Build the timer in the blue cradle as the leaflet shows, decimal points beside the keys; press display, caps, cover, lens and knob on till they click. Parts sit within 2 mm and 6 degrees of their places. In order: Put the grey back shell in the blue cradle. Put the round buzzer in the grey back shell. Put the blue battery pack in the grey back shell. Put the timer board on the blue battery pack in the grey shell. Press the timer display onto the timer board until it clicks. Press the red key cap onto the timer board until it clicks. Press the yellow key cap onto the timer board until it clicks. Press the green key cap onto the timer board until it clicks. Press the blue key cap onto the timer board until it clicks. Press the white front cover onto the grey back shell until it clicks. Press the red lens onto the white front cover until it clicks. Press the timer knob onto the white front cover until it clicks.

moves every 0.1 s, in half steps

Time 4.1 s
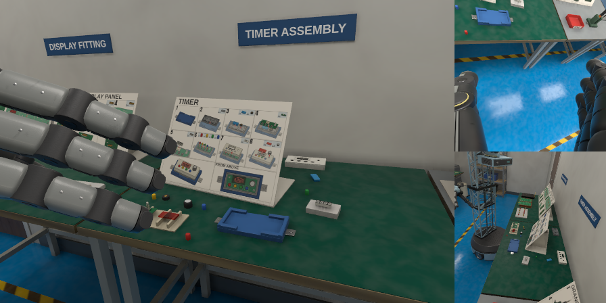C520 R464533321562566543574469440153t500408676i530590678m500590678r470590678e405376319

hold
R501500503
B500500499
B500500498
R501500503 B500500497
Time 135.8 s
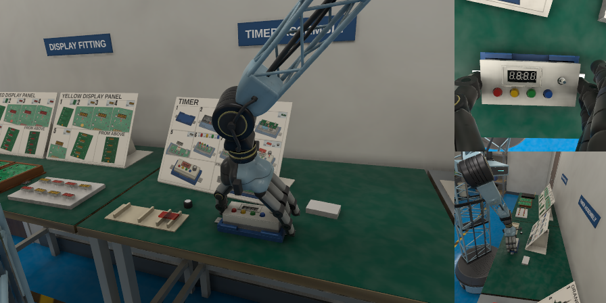C520 R509601416511596527593499462133t500421676i530596676m500576678r470595676e561445355

R500504500
hold
Rt500500501m500500501
Rt500498501m500502501
Rt500496501m500504501
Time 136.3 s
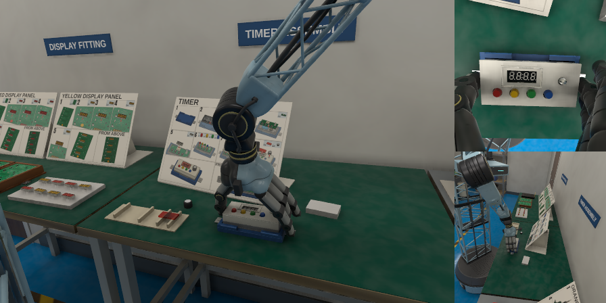C520 R509602416511596527593500462139t500418676i530598676m500580679r470595676e561445355

Rt500496501m500504500
Rm500501500
R500496500t500499500
R500470500t500501500
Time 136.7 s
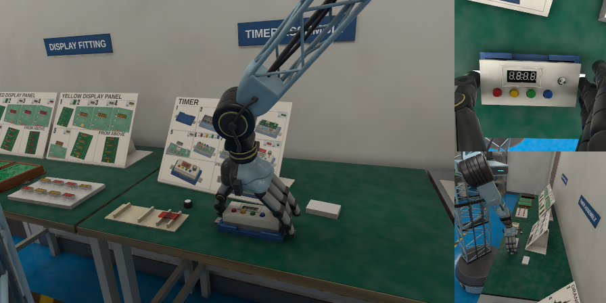C520 R509601416511596527593500462145t500414677i530598676m500582679r470595676e561445355

R497444501500504500500i500508496m500501500r500509496
R479436503496518502500t500500499i500514491m500502499r500519490e503462502
R460442508493532503500t500498499i500525482m500500499r500528482e500490507
R444464510492546505500t500502499m500496499
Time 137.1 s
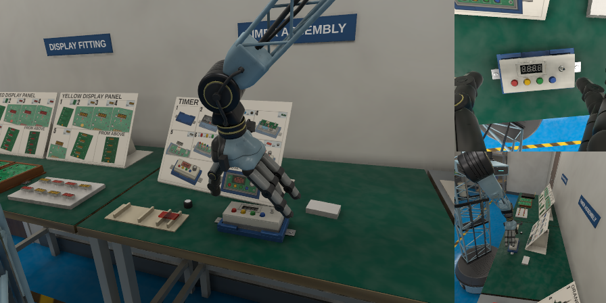C520 R504588417514597522585500448145t500414676i530617663m500582678r470618663e561438355

R433488513491556506500t500506500m500493500
R428500514490558508500t500509500m500491500
R428504514492558509500t500508500m500490500
R428506514492558509500t500507500m500489500
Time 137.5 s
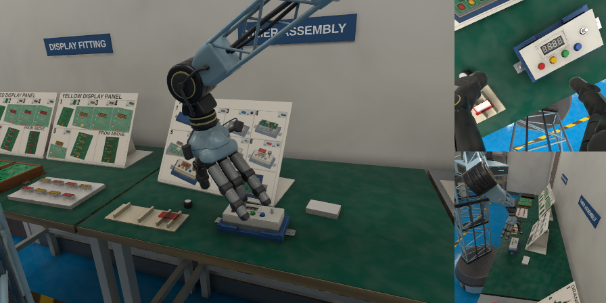C520 R489588420514599509555500416124t500424676i530625657m500571678r470624657e559454357

R428510514494560510500t500507499m500489500e473602498
R428514517496558510500t500507499m500489500e470600495
R428516517498558511500t500507499m500489500e474566531
R430518518499558509500t500508500m500489500e481530568
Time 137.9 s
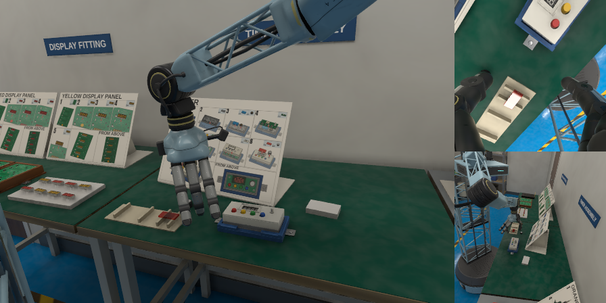C520 R473590423509600501513500401102t500432676i530625657m500557678r470624657e554472359

R431520521499558509500t500509500m500488500e483516581
R430522518501556510500t500509500m500488496e483516569
R434520516501552510500t500510500m500488491e482520555
R449516513502542508500t500510500m500489486e485514543
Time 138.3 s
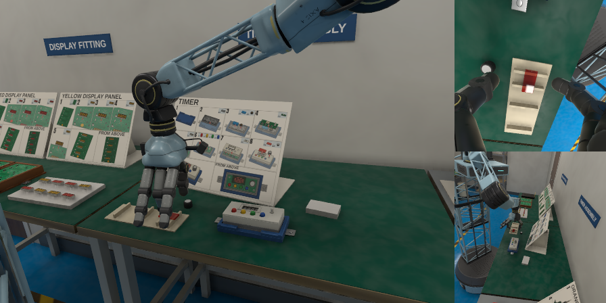C520 R459595427502600499473500404076t500442676i530625657m500541671r470624657e550477374

R465512511501530506500t500509500m500490486e491504534
R481506505502514504500t500509499m500491491e496498518
R494502499501504503500t500510493m500491496
Rt500511488m500494499
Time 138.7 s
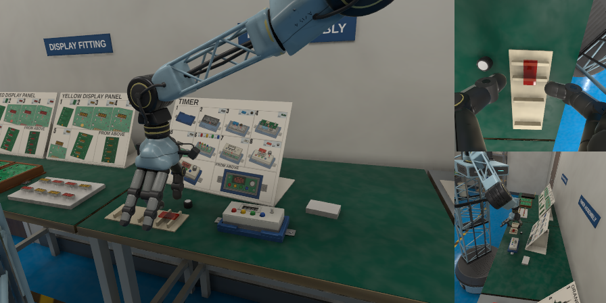C520 R455596427500600500463500407052t500454672i530625657m500529660r470624657e548478379

R502498501t500511485m500495500
Rt500510488m500495500
Rt500509493
Rt500508497m500497500
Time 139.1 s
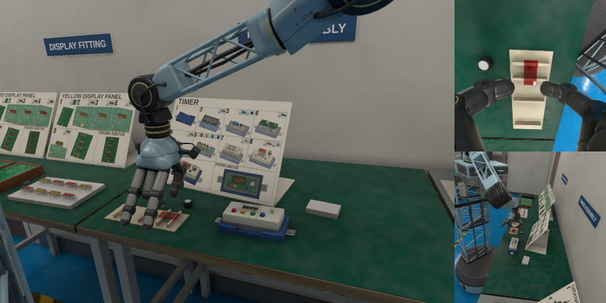C520 R455596428500600500463500407034t500467657i530625657m500524660r470624657e548477379

Rt500506500
Rt500505501
R500502500t500502500m500499499
R500514500t500500501m500499500e497494520
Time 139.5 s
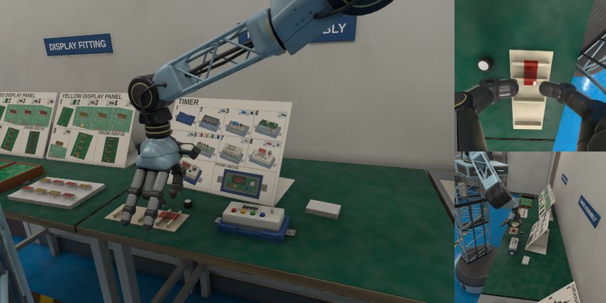C520 R455597428500600500463500407027t500472658i530625657m500522660r470624657e548477379

R498530499t500503500m500500501e494486541
R500536500t500502499i500499501m500498499e492492535
R501532498t500501500i500501500m500501500
R501526498t500502500m500501500
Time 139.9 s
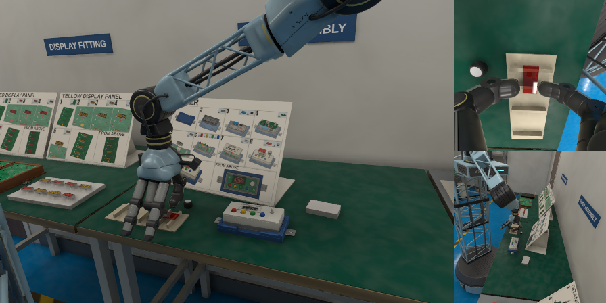C520 R455604427500600500463500407025t500474658i530625656m500522660r470624657e547476385

R501524498
R500516500
hold
hold
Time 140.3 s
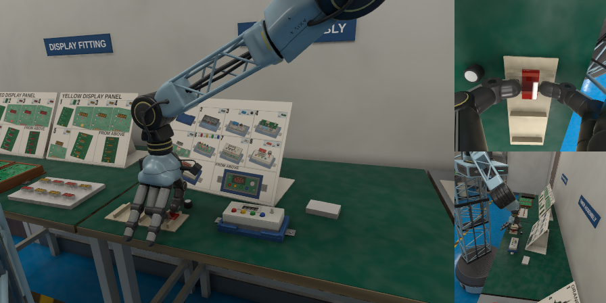C520 R455606427500600500463500407025t500475658i530624658m500523660r470624657e546478385

Rt500502500m500497500
Rt500505500m500495500
hold
Rt500504500m500495500
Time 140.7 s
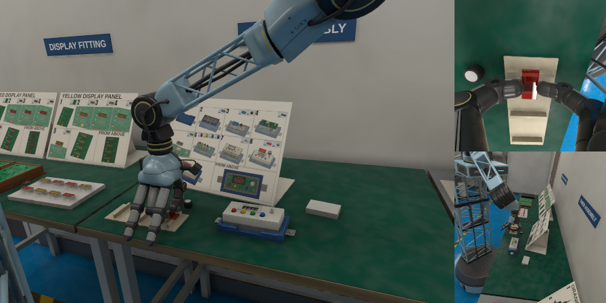C520 R455606427500600500463500407017t500479658i530624658m500519660r470624657e546478385

Rt500499500m500499500
Rt500500499i500499500m500497499r500499500
Rt500501498i500496504m500495497r500495504
Ri500493506r500493506
Rt500503499i500493505m500495498r500492506
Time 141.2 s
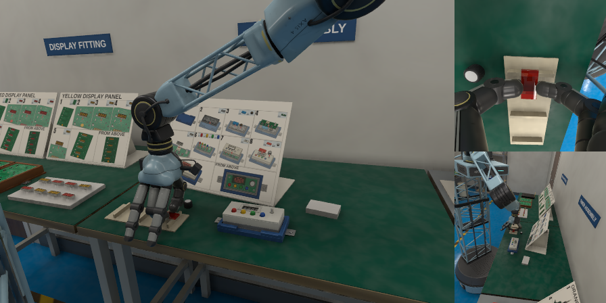C520 R455606427500600500463500407017t500478658i530619662m500518660r470620661e546478385

Ri500493505r500492506
Ri500495504r500492506
Ri500493505r500492505
Ri500494504r500492505
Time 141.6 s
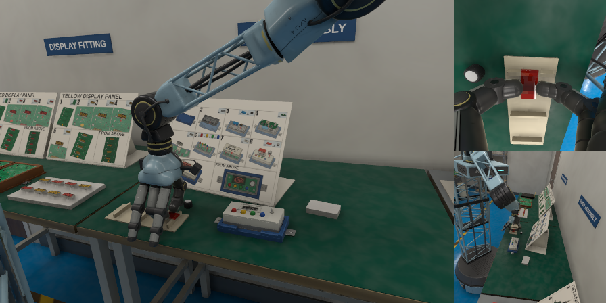C520 R455606427500600500463500407017t500478658i530611668m500518660r470610668e546478385

R500494500i500498501r500494504
R504476500i500499500r500494504
R518462497i500498501r500495502
R547460492i500496502r500498501
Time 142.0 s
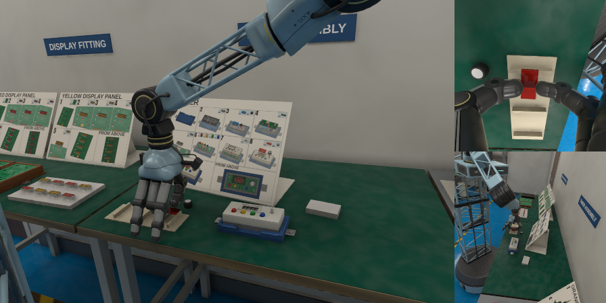C520 R457602427500600500463500407017t500478658i530607670m500517660r470602673e548475384

R576466488i500495503r500499500
R591476486
R598486486i500496502m500496498r500498501
R600488487
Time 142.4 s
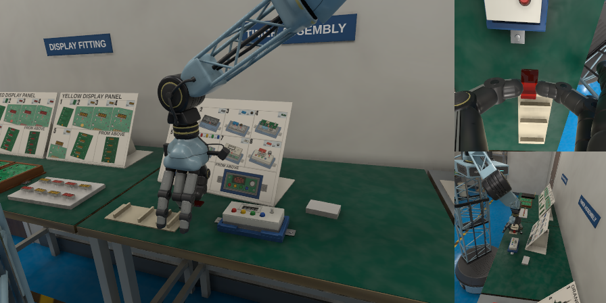C520 R475596425500600500463500407017t500478658i530602673m500517660r470601673e555460375

R597488487500502500500
R598488486e519438453
R596488486e517438457
R593490487e513442463
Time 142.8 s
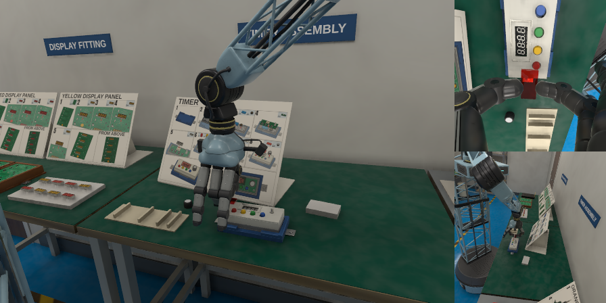C520 R496594422500600500462500407017t500478658i530600674m500517660r470600674e560446365

R577496489
R551510494
R525518497
hold
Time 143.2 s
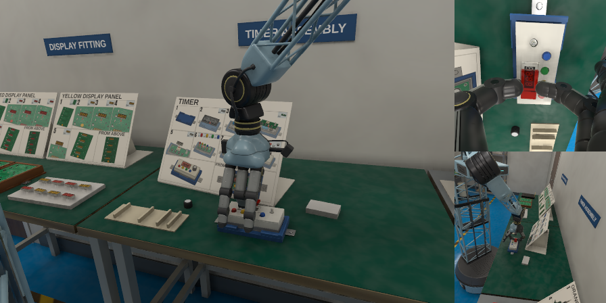C520 R508595420499600500463500407017t500478658i530600674m500517660r470600674e561441362

hold
hold
R500500500
hold
hold
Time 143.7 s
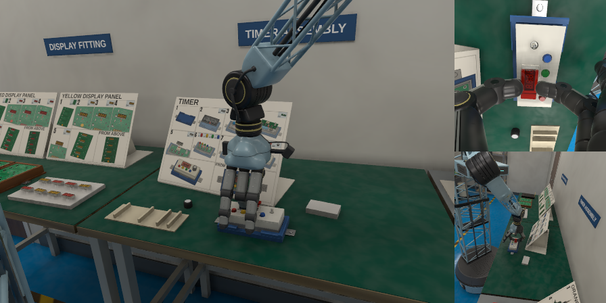C520 R508596420500600500463500407017t500478658i530600674m500517660r470600674e561441362

R498508499500498500500
R498514499500496500500
R500516500
R502512501m500497499
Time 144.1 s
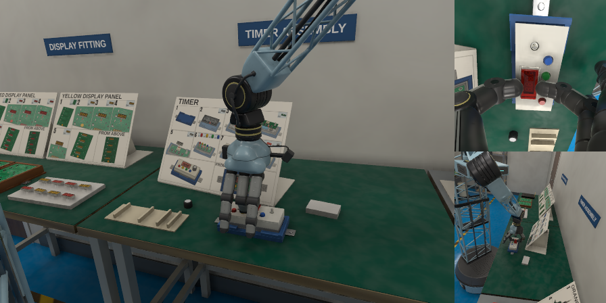C520 R508598420500600500464500407017t500478658i530600674m500518660r470600674e560443362

Rt500501500m500499500
Rt500499500m500500499
Rm500501500
R500502500t500498500
Rt500498500m500502500
Rt500498500m500503500
hold
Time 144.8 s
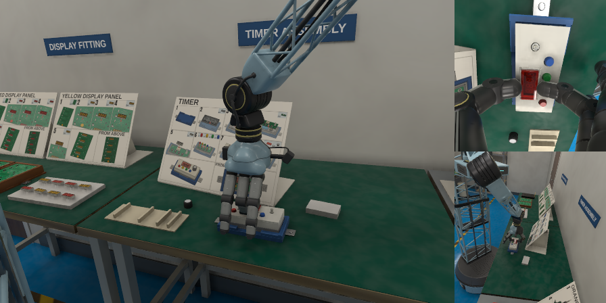C520 R508599420500600500464500407021t500476658i530600674m500519659r470600674e560443363

Rm500503501
hold
hold
R497488501
R497478501t500503500i500524483m500500501r500525483
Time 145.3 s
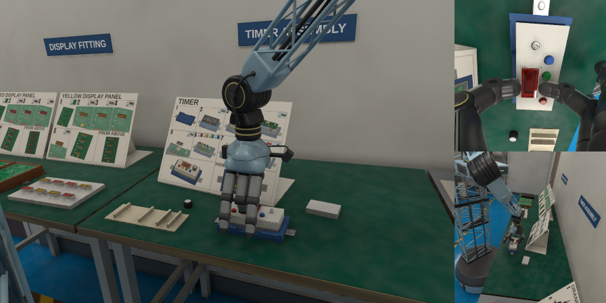C520 R508597420500600500464500407023t500476658i530601673m500521660r470601673e560443363

R499484502t500506500m500496500
R499494502m500495500
Rt500505500m500495500
Rm500495500
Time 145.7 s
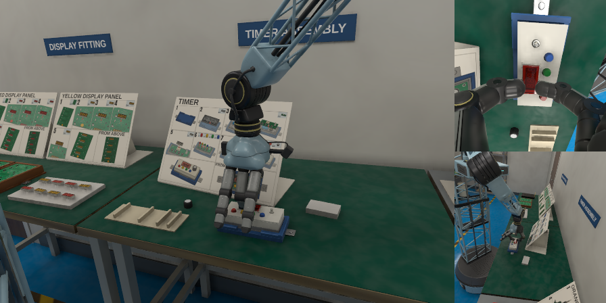C520 R507596420500600500464500407012t500481658i530624657m500516660r470624657e561441363

Rt500503500m500495500
Rt500503500m500495500
Rt500504500m500495500
Rt500504500m500495500
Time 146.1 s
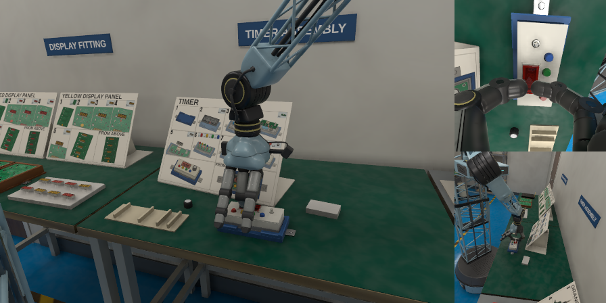C520 R507596420500600500464500407002t500485658i530624657m500510660r470624657e561441363

Rt500505500m500496500
R500502500t500505500m500497500
R500508500t500502499m500499499
R500514500t500502498i500498502m500496498r500498501
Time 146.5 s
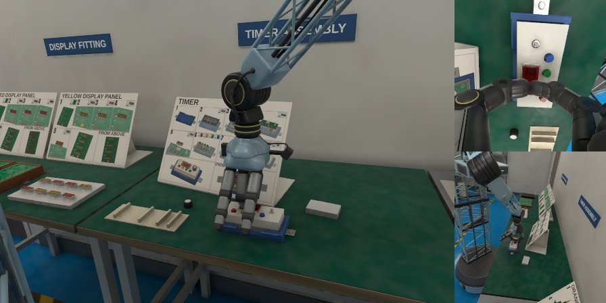C520 R507597420500600500464500407000t500488659i530624657m500508660r470624657e560442363

R500518500i500496504m500495498r500496503
R500518500i500494505r500495504
R501520498t500503499i500493506m500494498r500493505
R500524500t500507497i500492506m500488494r500492506
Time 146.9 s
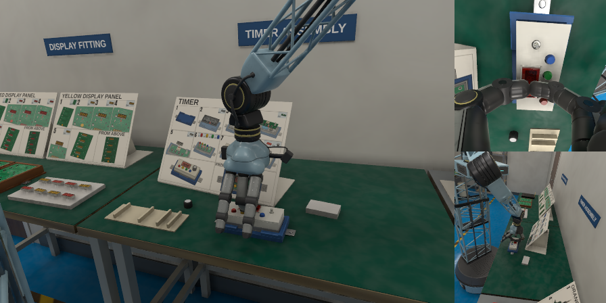C520 R507599421500600500464500407000t500488656i530617663m500507658r470617663e560443363

Rt500510495i500492506m500483491r500492506
R501520498i500492505r500492505
Ri500492505r500492505
Ri500492505r500492505
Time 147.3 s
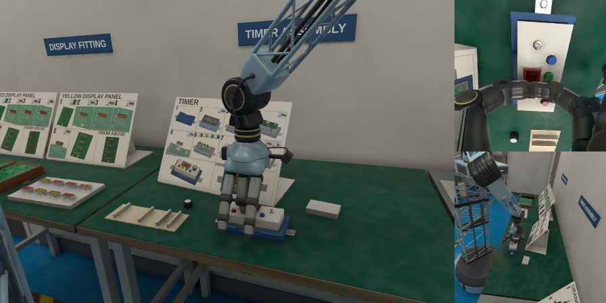C520 R507599421500600500464500407000t500489655i530607670m500506657r470607669e560444363

R500516496i500492505r500492505
R499504497i500492505r500492504
R497488498498498499500i500494503m500485493r500493503
R484474507496492495500t500504498i500503498m500493496r500503499
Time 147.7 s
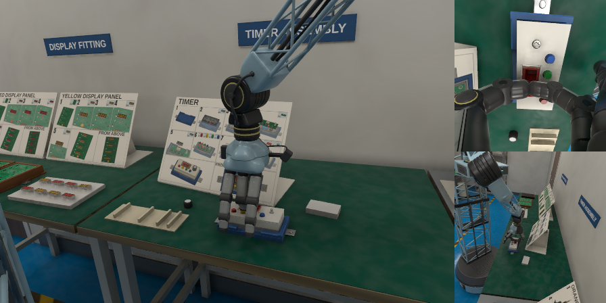C520 R507597421501600500465500406000t500489656i530599675m500506658r470598674e560443363

R466468517493484489500t500494501i500515491m500506500r500514492e492492554
R448480527488476481500t500487503i500522485m500516501r500521487e484524575
R438498532489472477500t500487503i500519486m500516502r500518487
R431506532488470474500t500491501i500512490r500513490
